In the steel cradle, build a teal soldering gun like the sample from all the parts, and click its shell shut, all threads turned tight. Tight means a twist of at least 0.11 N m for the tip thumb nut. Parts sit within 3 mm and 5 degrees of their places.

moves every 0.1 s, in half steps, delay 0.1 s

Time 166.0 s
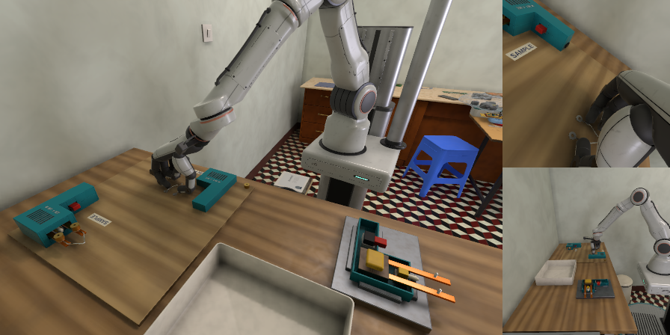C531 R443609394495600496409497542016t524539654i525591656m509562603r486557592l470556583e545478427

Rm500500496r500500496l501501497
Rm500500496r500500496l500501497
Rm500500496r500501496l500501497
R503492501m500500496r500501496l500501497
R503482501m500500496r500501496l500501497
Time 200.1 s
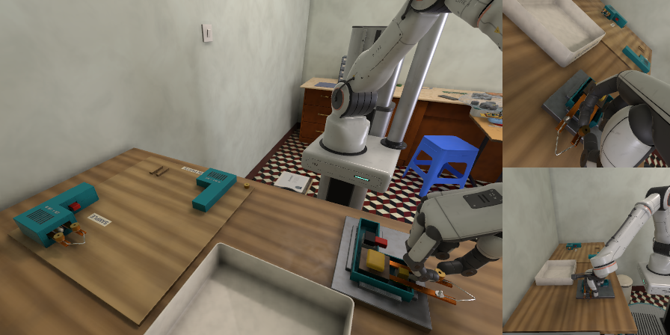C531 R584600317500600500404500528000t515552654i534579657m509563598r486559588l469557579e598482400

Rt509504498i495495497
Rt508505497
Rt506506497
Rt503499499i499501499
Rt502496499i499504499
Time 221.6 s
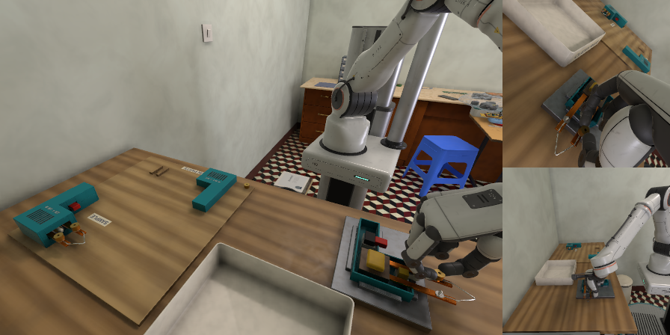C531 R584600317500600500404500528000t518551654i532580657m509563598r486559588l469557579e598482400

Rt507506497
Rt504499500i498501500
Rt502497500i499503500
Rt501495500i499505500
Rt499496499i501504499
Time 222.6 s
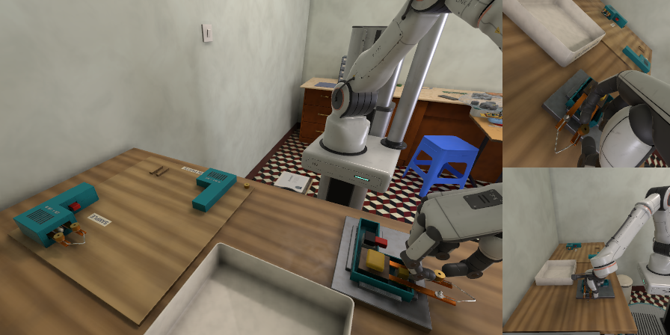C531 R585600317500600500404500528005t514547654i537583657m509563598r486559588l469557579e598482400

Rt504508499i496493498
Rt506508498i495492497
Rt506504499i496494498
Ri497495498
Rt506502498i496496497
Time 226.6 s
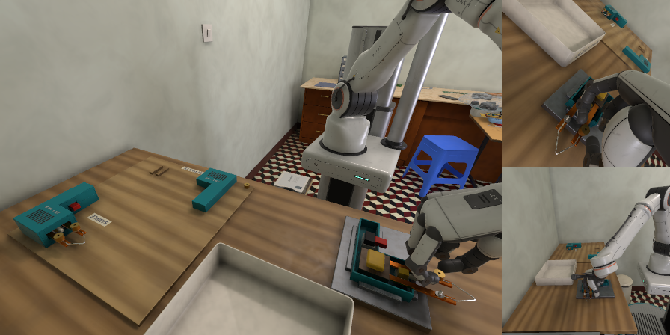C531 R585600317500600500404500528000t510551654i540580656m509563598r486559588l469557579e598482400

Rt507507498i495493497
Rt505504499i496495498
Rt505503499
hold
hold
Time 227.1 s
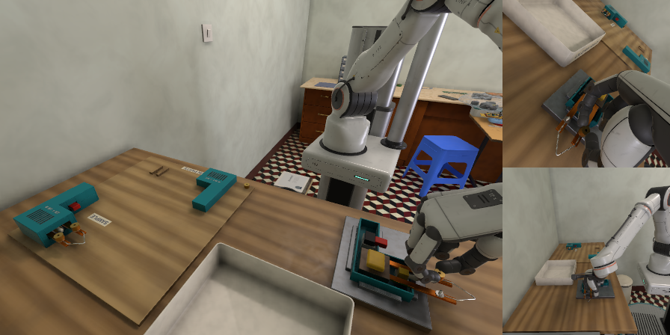C531 R585600317500600500404500528000t513554654i536577656m509563598r486559588l469557579e598482400

hold
hold
hold
Ri497495497
hold
Rt502503499i498496498
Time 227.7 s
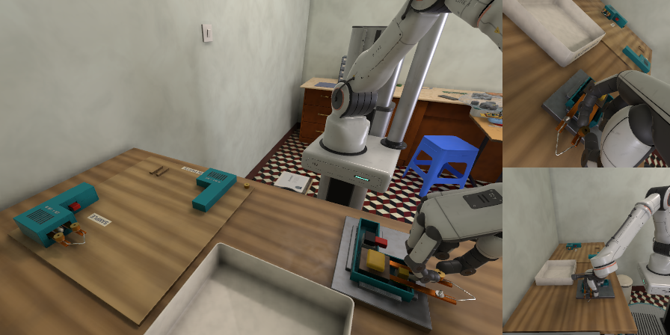C531 R585600317500600500404500528000t514554654i536577657m509563598r486559588l469557579e598482400

Rt499499500i502500499
Rt497496500i504503500
Rt498495500i502504500
Rt503494500i497505500
Rt509494500i492505500
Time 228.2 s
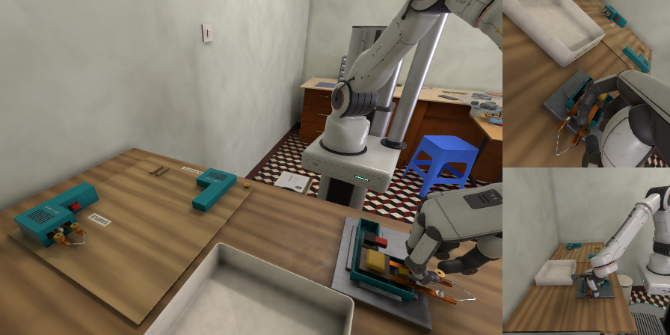C531 R585600317500600500404500528000t511550654i539580657m509563598r486559588l469557579e598482400

Rt511495500i489504500
Rt499501500i501500500
Rt500501500i499502500m500499504r500499502l500500501
Rt504501500i496503500m500499507r500498505l501498504
Rm500499507r500498505l501498504
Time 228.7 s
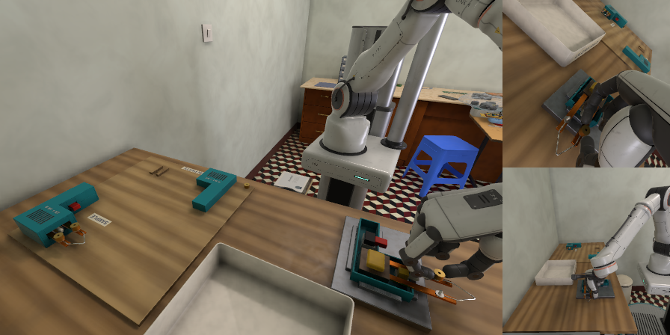C531 R585600317500600500404500528007t519546654i531586657m509563600r486558589l469557580e598482400

Rr500500503l501499504
R500498500i498500500r500500502
Rl500500501
R500498500
hold
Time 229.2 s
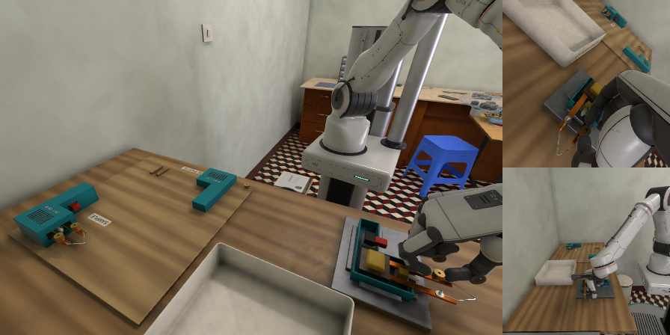C531 R585600317500600500404500528008t524546654i525588657m509562606r486557594l470555585e598482400

hold
Rt500502500i500498500
Rt500505500i501495500
Ri501495500
Rt500499500i501495500
Ri500495500
Rt500500499i500499499
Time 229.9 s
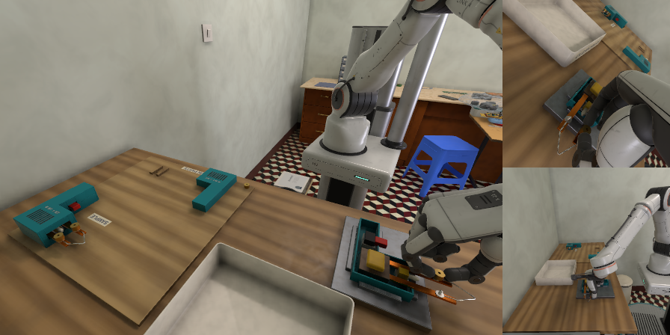C531 R585600317500600500404500528004t524548655i526583657m509562606r486557594l470555585e598482400

Rt500503499i500498498m500500498r500500498l501500498
Rt501506498i501496497m500499495r500500496l501500496
Rr500500496
Ri501495498m500500495r500500496l501501496
Rm500500495r500500496l501501496
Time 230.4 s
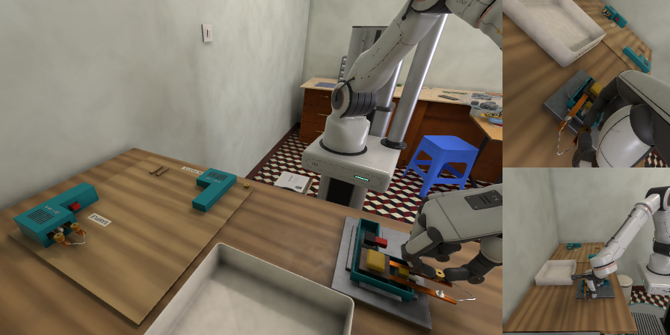C531 R585600317500600500404500528001t524549654i526582656m509561600r486557589l470556581e598482400

Rr500500496
Rm500500496r500501496l500501497
Rm500500496r500501496l500501497
hold
Rm500500496r499501497l500501497
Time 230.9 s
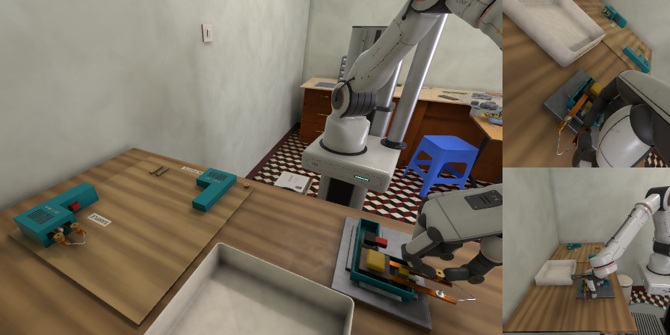C531 R585600317500600500404500528001t524549654i526581656m509562594r486558584l470557576e598482400

hold
Rm500501497r499502498l500501498
hold
Rm500502498r500502498l500501499
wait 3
Rt500503499i500498499m500500502r500499501l500500501
Rt500496500i500504500m500499503r500499503l500499502
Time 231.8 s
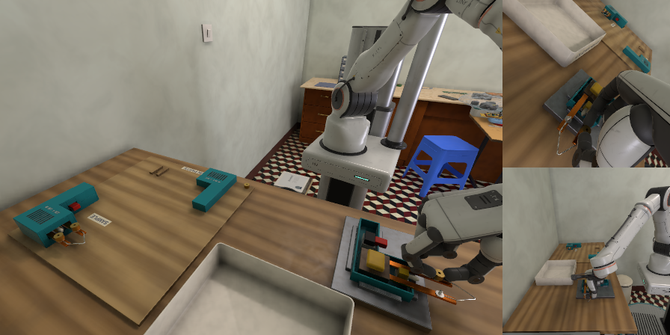C531 R585600317500600500404500528003t524549654i526581656m509564589r486560580l469560572e598482400

Rt499495500i502505500m500499504r500499504l501499503
Rt495497500i506503500m500500504l501499503
Rt490502500i510498500m500500503r500500503l501500503
Rt487506500i511494500m500500502
Rt491507500i507494500m500500502r500500502l500500502
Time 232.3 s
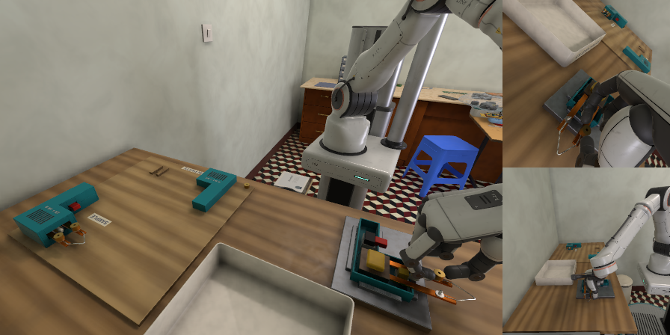C531 R585600317500600500404500528006t516546654i535584656m509563594r486559585l469558577e598482400

Rt497506499i501494499m500500502
Rt504507499i497493498r500499502
Rt506507499i495492498m500500501
Rt506505499i496495498m500500501l501500501
Rt505503499
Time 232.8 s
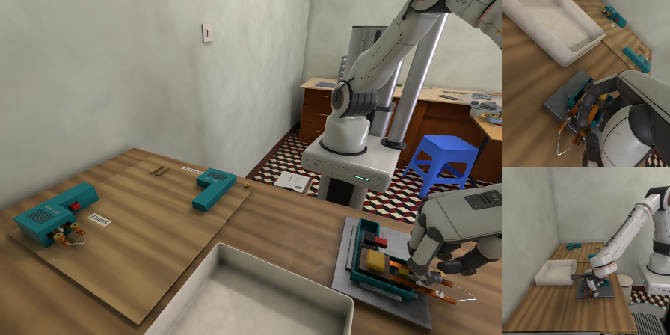C531 R585600317500600500404500528000t513554654i537576656m509563597r486558587l469558578e598482400

Rt506503498i496497497m500500501
Rt507502498i495497497
Rt509503498i495497497r500500501
Rt509503498i495497497
Rt509504497i495496497
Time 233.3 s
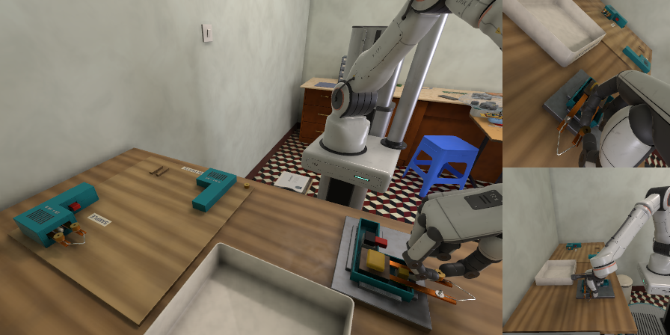C531 R585600317500600500404500528000t517551654i532579657m509563598r486558588l469558579e598482400

Rt508505497i496495497
Rt507506497m500500501
Rt504499500i499501500
Rt502496500i499504500
Rt501495500i499504500l500499501
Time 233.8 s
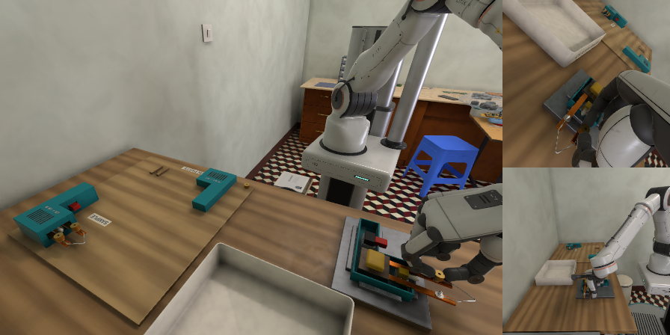C531 R585600317500600500404500528004t525547654i526583657m509563599r486558588l469558579e598482400

Rt497497500i503503500
R499500503t490500500i508500500
Rt486504500i512496500
Rt488507500i511494500
Rt494507499i505494499
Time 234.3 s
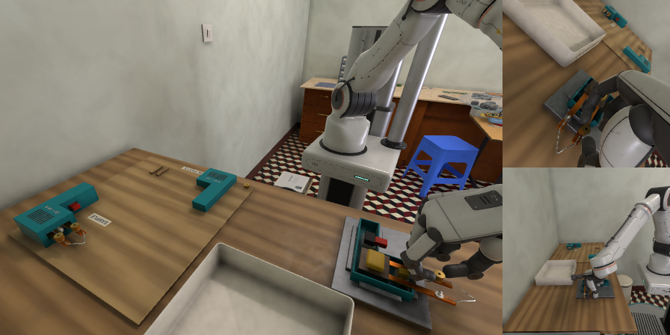C531 R585600317500600500404500528005t514547654i536583657m509563599r486558589l469557580e598482400

Rt501507499i499493498
Rt505508498i495492497
Rt507505499i495493498
Ri496495498
Rt506503499
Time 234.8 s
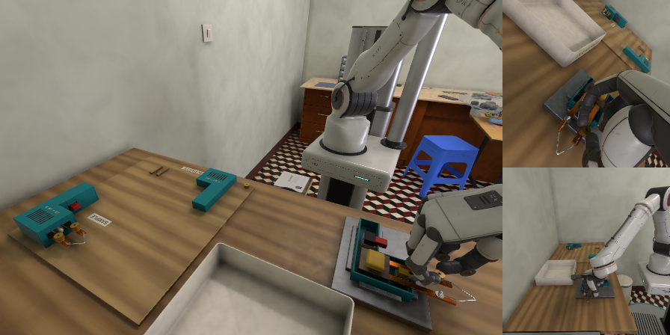C531 R585600317500600500404500528000t513554654i537577657m509563599r486558589l469557580e598482400

Rt507503498i496496497
Rt508502498i495496497
Rt509502498i494496497
Rt509503498i494496497
Rt509504497i495495496
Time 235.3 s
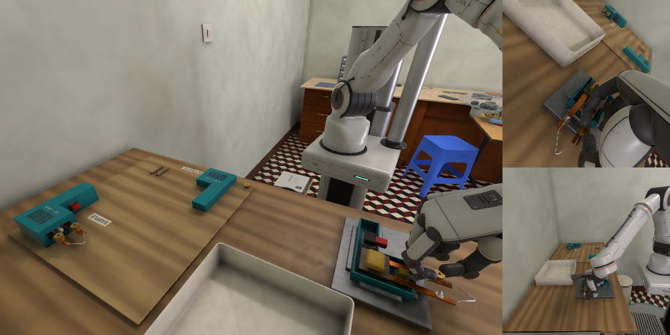C531 R585600317500600500404500528000t520550654i530581657m509563599r486558589l469557580e598482400

Rt508505497
Rt504499500i498500500
Rt502497500i499502500
Rt501495500i499505500
Rt499496500i501503499
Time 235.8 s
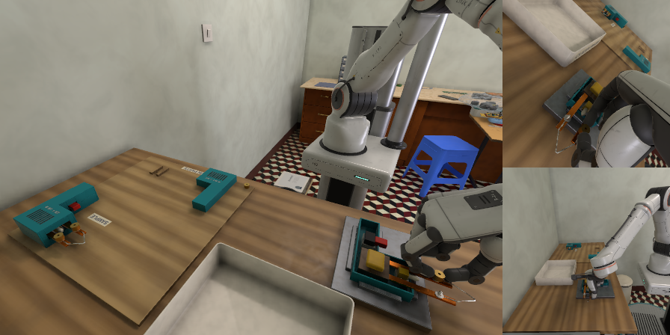C531 R585600317500600500404500528005t526547654i525583657m509563599r486558589l469557580e598482400

Rt493499500i506501500
Rt487503500i511497500
Rt486506500i512494500
Rt491507500i507494500
Rt499507499i502494499
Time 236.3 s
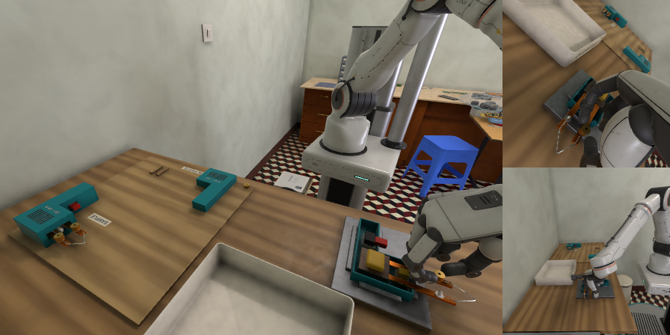C531 R585600317500600500404500528002t511549654i538581657m509563599r486558589l469557580e598482400

Rt504507499i496493498
Rt506507498i495492497
Rt506504499i496495498
Rt506503499
Ri495496497
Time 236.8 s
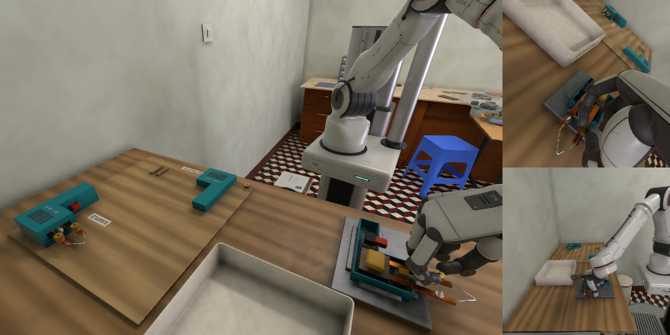C531 R585600317500600500404500528000t514555654i537577657m509563599r486558589l469557580e598482400

Rt507502498i495497497
Rt508502498i494497497
Rt509503498i495496497
Rt509504498i495495497
Rt509505497
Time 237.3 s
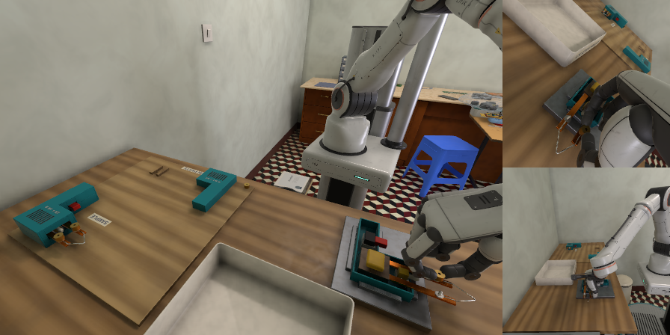C531 R585600317500600500404500528000t520550654i529581657m509563599r486558589l469557580e598482400

hold
Rt503498499i499501499
Rt501495500i499504500
Rt500495500i499504500
Rt496497500i504502499
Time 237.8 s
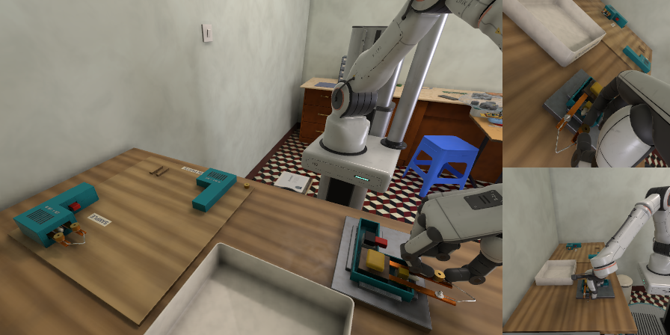C531 R585600317500600500404500528007t525545654i525585657m509563599r486558589l469557580e598482400

Rt490501500i509499499
Rt486505500i512496500
Rt488507500i509495500
Rt496507500i504494500
Rt503507499i499493498
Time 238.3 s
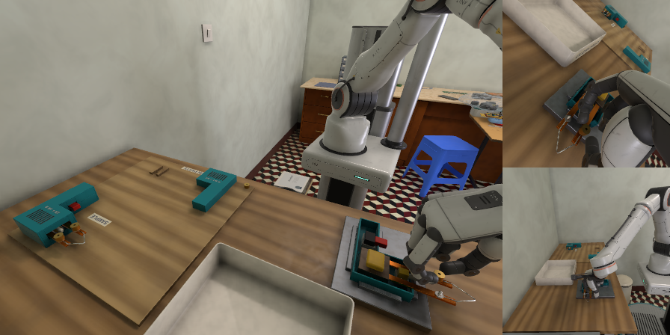C531 R585600317500600500404500528000t510550654i539581656m509563599r486558589l469557580e598482400

Rt506508498i495492497
Rt506505499
Ri496495498
Rt506503499i496495498
Rt507502498i495496497
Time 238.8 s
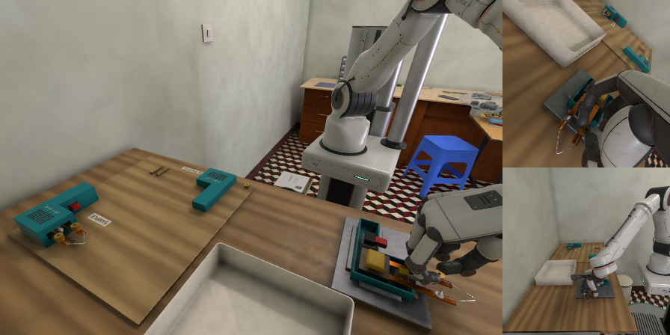C531 R585600317500600500404500528000t514554654i536578657m509563599r486558589l469557580e598482400

Rt508502498i494496497
Rt509502498i494496497
Rt509504498i495495497
Rt508505497i496494497
Rt507506497i498494497
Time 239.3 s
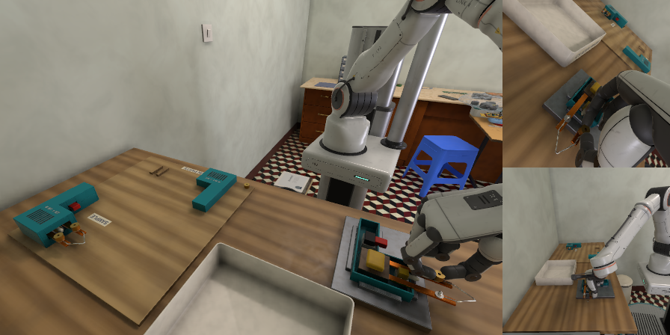C531 R585600317500600500404500528001t523550655i527581657m509563599r486558589l469557580e598482400

Rt503499499i499500499
Rt502496499i500503499
Rt501495500i500504500
Rt498496500i502503500
Rt492499500i507501500
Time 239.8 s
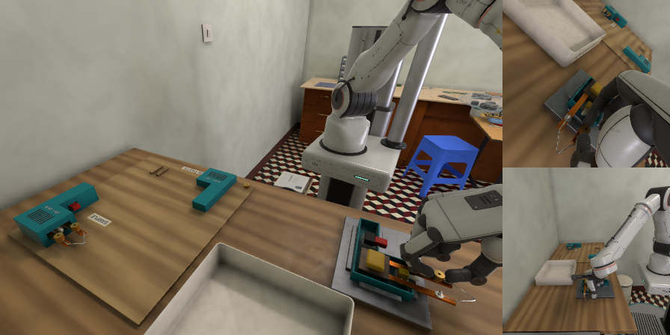C531 R585600317500600500404500528007t526545654i526585656m509563599r486558589l469557580e598482400

Rt487504500i512497500
Rt486507500i511494500
Rt492507500i506494500
Rt500507499i500493498
Rt505507499i495492498
